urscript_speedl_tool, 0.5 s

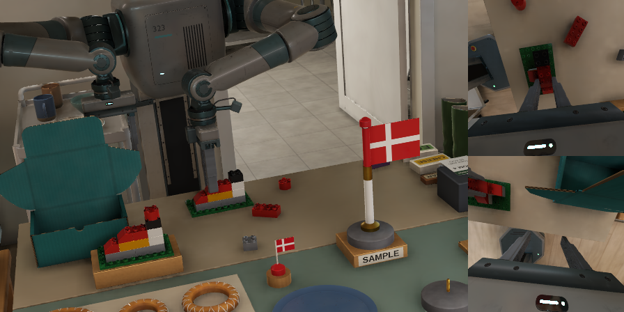R -369 691 1843, 0 100 -1, -97 0 -25, 80. L -137 767 1792, 0 100 -1, 24 -1 -97, 30. Base. Camera 832, -4 36 93, 99 10 0

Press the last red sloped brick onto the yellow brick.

speedl(in_tool([0.001, 0.000, 0.001, 0.00, 0.00, 0.00]), a=5) # right
rq_move(95) # right
speedl(in_tool([-0.001, 0.002, -0.020, 0.00, 0.00, 0.00]), a=5) # left
rq_move(255) # left
set_base([0.000, 0.000, 0.000])
